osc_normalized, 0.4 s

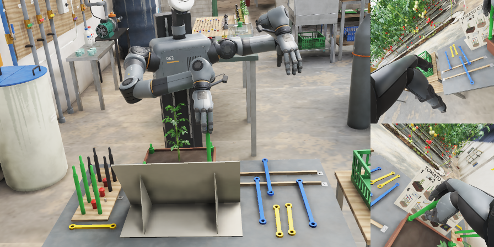R 699 -40 290, 6 -3 -100, 96 -26 6, 30, tips 17 24 123, 26 69 124, 6 70 124, -13 41 66. L 494 351 405, 0 0 -100, -100 0 0, 96, tips 17 13 122, 29 -106 123, 6 -107 125, -18 -107 121. Base. Camera 2014 -355 910, -90 16 -40, 21 97 -8

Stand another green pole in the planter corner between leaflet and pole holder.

[0.002, 0.001, 0.158, 0.000, 0.000, 0.000, 0.39, 0.000, 0.000, 0.000, 0.000, 0.000, 0.000, 0.000, 0.000, 0.000, 0.000, 0.000, 0.000, 0.000, 0.000, 0.000, 0.000, 0.000, 0.000, -1.00, 0.000, 0.000, 0.000, 0.000, 0.000, 0.000, 0.000, 0.000, 0.000, 0.000, 0.000, 0.000, 0.000, 0.000, 0.000]
